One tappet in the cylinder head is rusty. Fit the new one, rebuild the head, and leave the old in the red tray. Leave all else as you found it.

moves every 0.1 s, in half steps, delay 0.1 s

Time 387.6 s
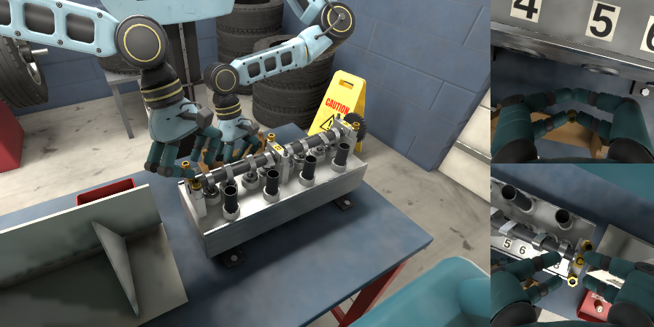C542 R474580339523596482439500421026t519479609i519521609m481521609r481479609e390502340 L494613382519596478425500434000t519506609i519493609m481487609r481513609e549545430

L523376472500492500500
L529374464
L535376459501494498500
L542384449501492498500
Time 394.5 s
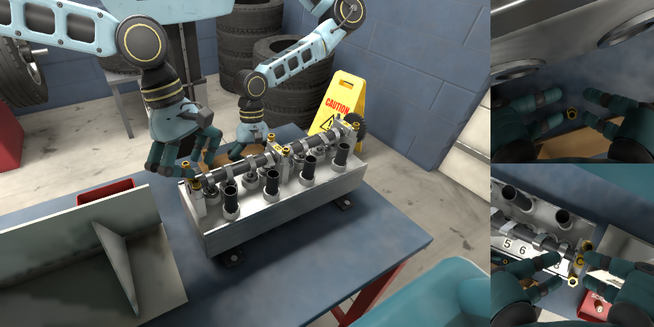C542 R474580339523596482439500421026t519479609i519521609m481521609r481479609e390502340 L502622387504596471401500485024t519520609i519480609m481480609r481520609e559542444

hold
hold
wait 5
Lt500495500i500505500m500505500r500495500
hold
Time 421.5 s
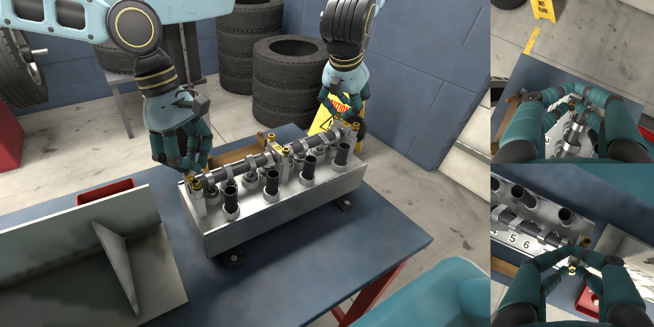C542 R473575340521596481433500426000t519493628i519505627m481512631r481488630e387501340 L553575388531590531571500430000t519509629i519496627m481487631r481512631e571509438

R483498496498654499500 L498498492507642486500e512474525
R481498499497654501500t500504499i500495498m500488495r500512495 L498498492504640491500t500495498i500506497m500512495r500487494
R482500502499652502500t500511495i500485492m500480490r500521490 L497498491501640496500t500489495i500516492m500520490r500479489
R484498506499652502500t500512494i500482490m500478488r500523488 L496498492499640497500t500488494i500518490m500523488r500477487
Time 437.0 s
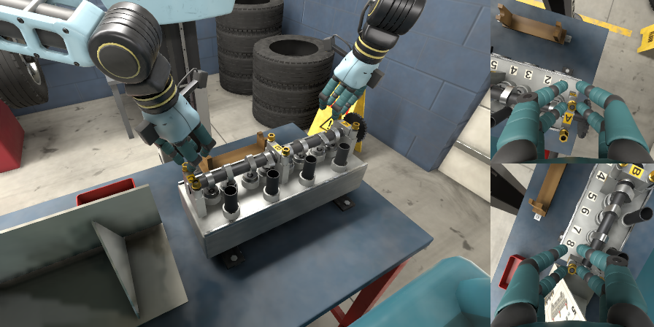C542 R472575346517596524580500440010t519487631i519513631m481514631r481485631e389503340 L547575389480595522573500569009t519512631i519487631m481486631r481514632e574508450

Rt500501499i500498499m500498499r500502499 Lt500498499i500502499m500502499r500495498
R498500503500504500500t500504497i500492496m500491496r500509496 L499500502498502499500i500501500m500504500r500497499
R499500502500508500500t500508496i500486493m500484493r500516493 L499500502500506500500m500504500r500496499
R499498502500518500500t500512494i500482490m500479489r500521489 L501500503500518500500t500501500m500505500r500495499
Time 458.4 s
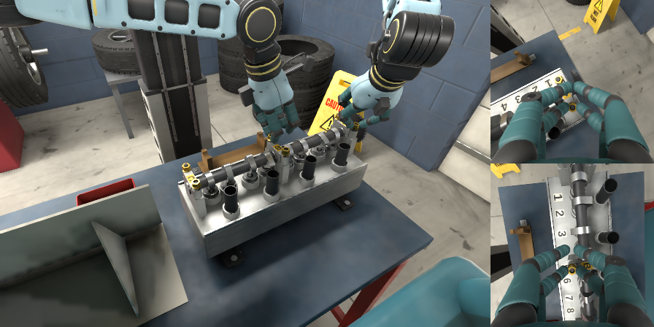C542 R514575365527596509530500404004t519489630i519510629m481513631r481487631e426506343 L557575378506586550599500489000t519510629i519494629m481488631r481514631e563503423

R495498487499648497500t500512494i500482491m500478488r500523488 L506498494500642500500t500495498i500507497m500513495r500488495
R492498487498650499500t500506497i500490495m500482491r500519491 L506498494496642502500t500489495i500516492m500521490r500480491
R490498486498650499500t500499500i500501500m500491496r500509496 L506498494492642509500t500488494i500518490m500524488r500478489
R486498488498648499500t500495502i500506503m500497499r500503499 L506498492492640516500t500493496i500511494m500520490r500482491
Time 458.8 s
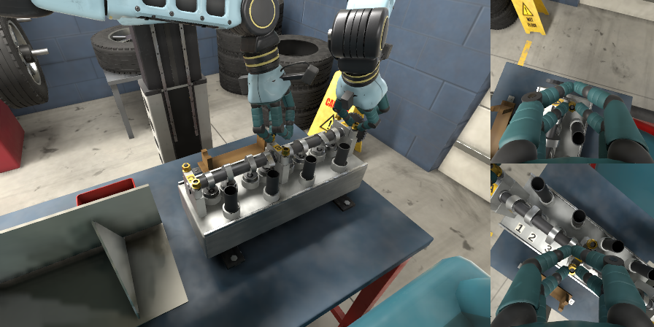C542 R513575362525596486449500414000t519493628i519505627m481512630r481488631e429504343 L559575376539587530561500421000t519507628i519496628m481488631r481512630e564498424

R484498492498648499500i500506502 L504500491494640523500t500501500i500501500m500510496r500492497
R482498495500648500500t500499500i500501500m500493497r500508497 L501500488500640524500t500505502i500494502m500504498r500498499e538484591
R481500497499650502500t500507497i500490495m500484493r500517492e553516533 L499500487503642524500e530488588
R480500501499650502500t500512494i500482491m500477488r500523488 L496500485507642522500t500502501
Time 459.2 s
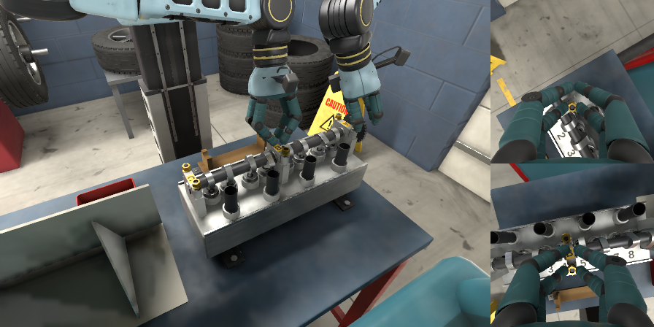C542 R511575360506596472402501480003t519490629i519509628m481512631r481487631e436506347 L560575374538592495486501401000t519510629i519494628m481487631r481513631e571495437

R481498504499648502500i500485492 L492500487508642517500t500495498i500506497m500513495r500489495
R482498509499648502500t500506497i500491495m500482491r500519491 L488498489506640509500t500489495i500516492m500522490r500480491
R483498510500648500500t500499501i500501501m500491497r500509497 L485498490502640504500t500488494i500518490m500524488r500478489
R486498514497648501500t500495502i500507503m500497499r500503499 L483498493502642501500t500493497i500510495m500519491r500482492e506502538
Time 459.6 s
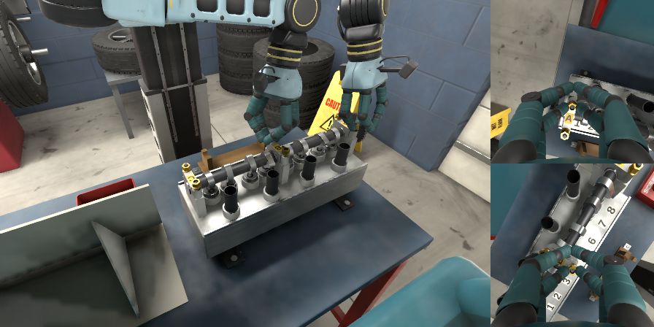C542 R508575361483596477419500559000t519493628i519505627m481512630r481488630e443509352 L559576371517596477419500441000t519508628i519496627m481488631r481512630e574494449

R487498515497648501500t500495502 L481498497500642500500t500500501i500501500m500510496r500492497e504502529
R490500518500648500500t500499500i500501500m500493497r500507497 L480498501499642502500t500505502i500494502m500504499r500498499e502502518
R495500518500648500500t500507497i500490495m500483493r500516493 L481498504499642502500
R498500518500648500500t500513494i500482490m500477488r500523488 L481498507499642502500
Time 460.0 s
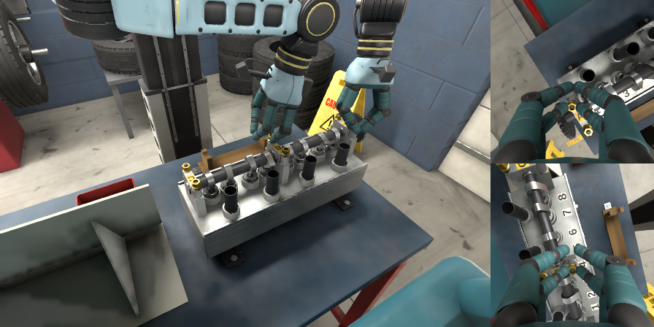C542 R506575364471596497490500600003t519490629i519509629m481513631r481488631e446513355 L556576370495596472401500517000t519510630i519494628m481487631r481513630e575495455

R500498517500648500500i500485492 L483498510499642502500t500495498i500506497m500513494r500489495
R504498515500648500500t500506498i500491496m500482491r500519491 L485498512499642502500t500488495i500516492m500522489r500480491
R507498512500640500500t500499500i500501500m500492496r500509496 L487498513499636502500t500487494i500518491m500524487r500478489
R504498508502602501500t500495502i500507503m500498499r500503499 L491498510499598502500t500493497i500510495m500520491r500482492
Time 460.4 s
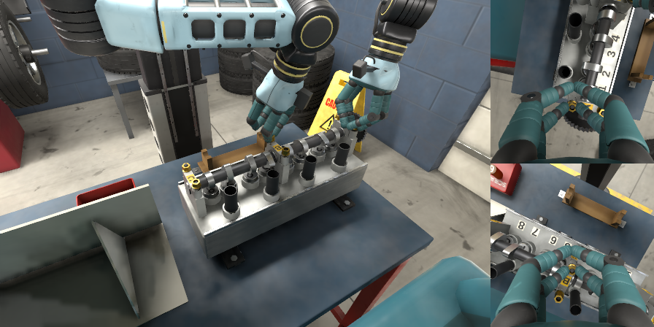C542 R507575367478596519567500574000t519493628i519505627m481512630r481488630e443517353 L553576372476596484443499582000t519507628i519496627m481488631r481512630e575497453

R501498506t500495502m500497499 L493498507499556502500t500501500i500500501m500510496r500492497
Rt500499500i500501500m500492497r500507497 Lt500505502i500494503m500504499r500498500
Rt500507497i500490495m500483493r500516493 Li500494502r500497499
Rt500512494i500482490m500477488r500523488 Lr500497499
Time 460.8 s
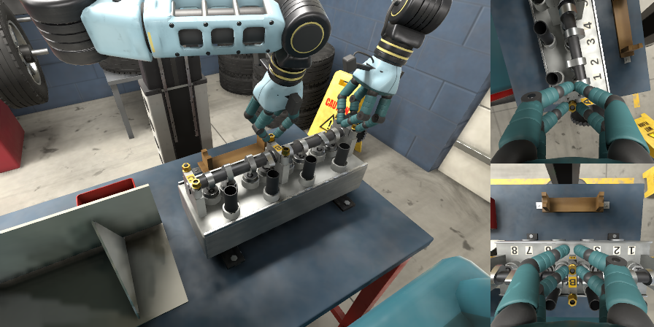C542 R508575368485596526588501548005t519489630i519510629m481513631r481487631e439519351 L553576373471595492473500596000t519509629i519495628m481488631r481513631e575498450

Ri500485492 Lt500495498i500506497m500513494r500488495
Rt500505498i500491496m500482491r500519491 Lt500489495i500515492m500520490r500481491
Rt500503499i500495498m500485493r500516493 Lt500492496i500512494m500517491r500484492
Rt500496501i500504501m500494497r500507497 Lt500502500i500499500m500507496r500493497
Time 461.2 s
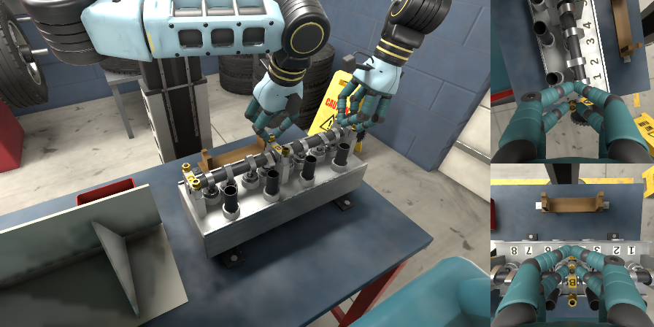C542 R508575368486595526588500547000t519493628i519505627m481512630r481488630e439520351 L552576373471595493474499597000t519507628i519496627m481488631r481512630e575498450

Rt500489503i500513504m500504500r500497500 L496498502499498497500t500510503i500488504m500496500r500503500
R496498502498498499500t500487503i500515504m500506501r500494501 L497496501t500512503i500484504m500494501r500506501
R496496502498496499500t500491502m500506501r500493501 L497494501498496499500t500509502i500487503m500493501r500506501
R496494499500494500500 L497492501500494500500
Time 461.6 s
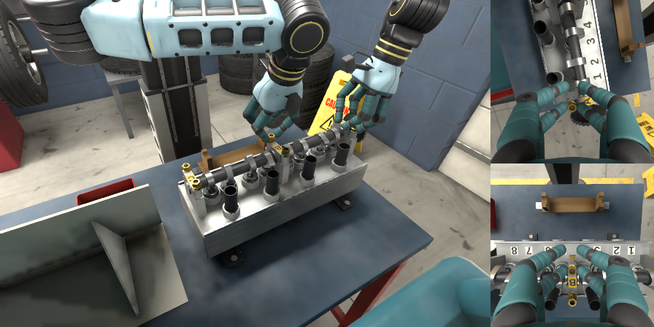C542 R508575368486596526588500548018t519482631i519516630m481516631r481484631e439520351 L552576373472596492473500596016t519517631i519485630m481484631r481516631e575498450

R496490499500482500500i500502501m500502500r500498500 L498490499500482500500t500501500m500498500e500492500
R494488498500466500500 L499488497500466500500r500501500e501490506
R491488496500436500500t500501500 L502488494500434500500t500499500i500501500e502486518
R488490492500402500500i500499500 L503488492500402500500
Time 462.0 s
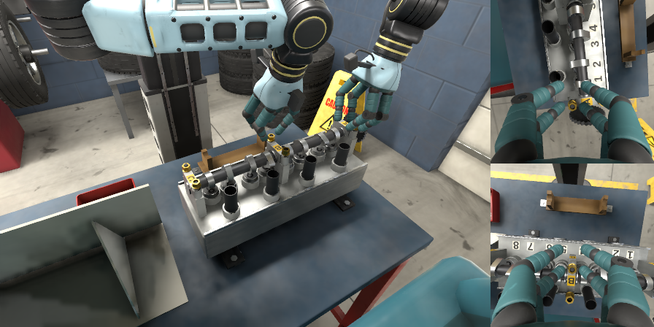C542 R508574367483596524581500558023t519480631i519520631m481518631r481481631e440518352 L553574373473596489461500592022t519519631i519481631m481481631r481519631e575497451

R490492491500378500500 L506492492500378500500
R492494487500364500500i500499500 L508494491500366500500
R493496486500360500500 L512496493497360501500
R496498485500358500500 L512496496497358501500e498484499
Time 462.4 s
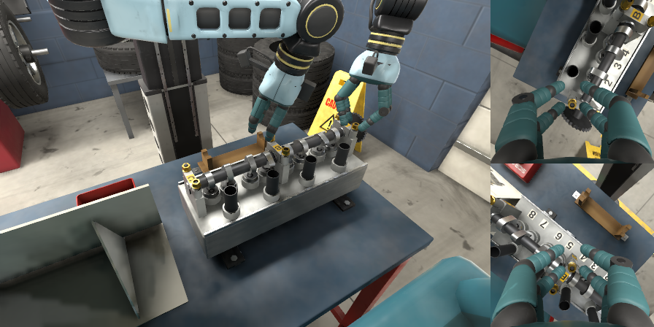C542 R506573365472596508528500596022t519481631i519519631m481518631r481481631e445515354 L555573371486596475413500549020t519519631i519482631m481481631r481519631e575495455

R498498484500360500500 L511496498497358501500
R500498486500358500500 L511498502498358499500
R505498486500358500500 L511498505498358499500
R506498487498358499500 L512498508498358499500
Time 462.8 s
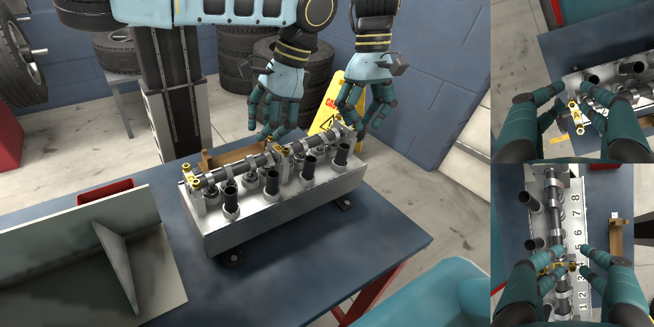C542 R506573362475596486450500587021t519481631i519519631m481518631r481481631e446511354 L558573371508596472404500471020t519519631i519482631m481481631r481519631e575493454

R510498492498360499500 L508496510496358495500e487492441
R511498495500360500500 L504496512492358487500e484492434
R511498498499360502500 L499496516490358479500e475490418
R513498499500358500500 L496494517493358474500
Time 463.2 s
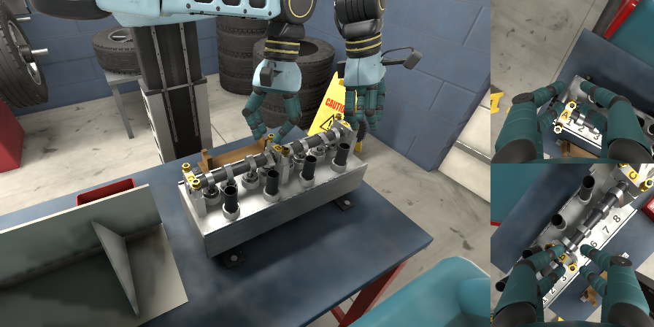C542 R509573360493596472403500525021t519481631i519519631m481518631r481481631e442507351 L560573372529595485453500411020t519519631i519482631m481481631r481519631e573492447

R512498503500358500500 L493494514497356472500
R512498508500358500500 L489496512502356472500
R510498509500360500500 L488496511507358476500
R508498513501360498500 L486498510508358484500
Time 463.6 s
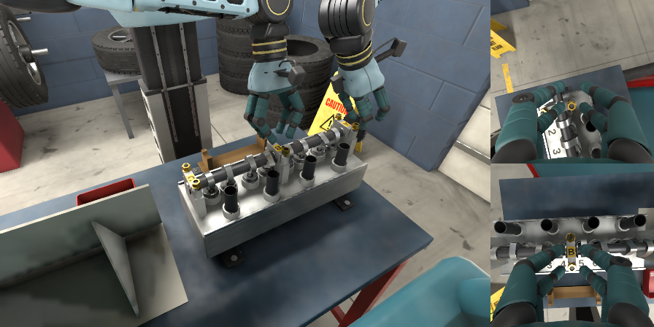C542 R512573361515596475415499448021t519481631i519519631m481518631r481481631e435504346 L560572375543589515532500405020t519519631i519482631m481481631r481519631e568493432

R507498514501358498500 L486498510507358493500
R504498515501358498500 L486498507504358498500e475530462
R502498518501358498500 L487498505503360499500
R500498517501360498500 L487498505500360500500
